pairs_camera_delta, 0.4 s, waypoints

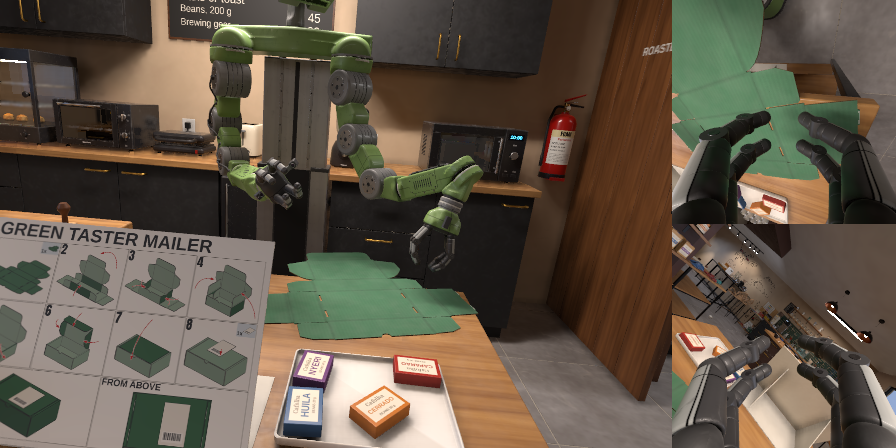R -116 -90 917, 37 8 -92, -61 -73 -31, 30, tips 18 -23 147, 18 23 146, -18 23 146, -18 -23 146. L 238 102 1087, -37 92 10, 93 38 0, 30, tips 18 23 147, 18 -23 147, -18 -23 147, -18 23 147. Base. Camera 1243, 8 -96 -28

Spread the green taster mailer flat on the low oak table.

R: position x=+23 y=+37 z=+10 rotation rx=-6.1 ry=-9.8 rz=+27.5 grip=+1 index index_x=+0 index_y=+0 index_z=+1 middle middle_x=+0 middle_y=+0 middle_z=+1 ring ring_x=+0 ring_y=+0 ring_z=+1 | L: position x=+0 y=+0 z=+0 grip=+1 thumb thumb_x=+0 thumb_y=+1 thumb_z=+0 index index_x=+0 index_y=+0 index_z=+0 middle middle_x=+0 middle_y=+0 middle_z=+0 ring ring_x=+0 ring_y=+0 ring_z=+0 | base forward=+0 left=+0 turn_left=+0.0
